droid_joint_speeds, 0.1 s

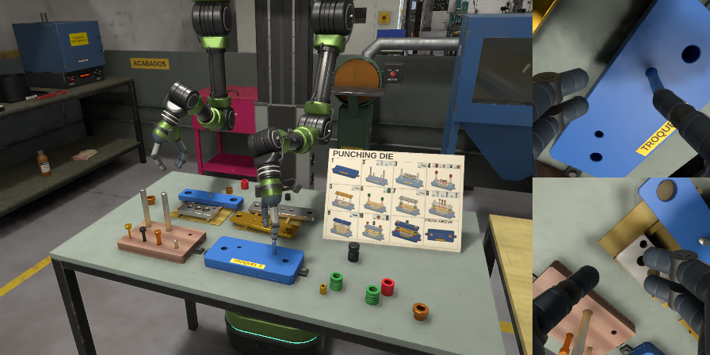R joints -4 -7 131 -27 -92 -145, 432 -247 1053, 0 0 -100, -77 64 0, 33, tips 0 -26 146, 12 24 146, -12 24 146. L joints -11 14 91 -25 -74 -141, 604 161 973, 0 1 -100, 89 46 0, 48, tips 0 33 146, 12 -32 147, -12 -32 146. Torso joints 754. Base. Camera 1504 453 1540, -87 -29 -40, -31 95 -2

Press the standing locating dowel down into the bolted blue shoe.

[0.00, 0.01, -0.01, 0.00, 0.00, 0.00, 0.74, 0.000, 0.000, 0.000, 0.000, 0.000, 0.000, 0.000, 0.000, 0.000, 0.02, -0.01, -0.08, 0.00, 0.09, 0.02, 0.61, 0.000, 0.000, 0.000, 0.000, 0.000, 0.000, 0.000, 0.000, 0.000, 0.000, 0.000, 0.000, 0.00]
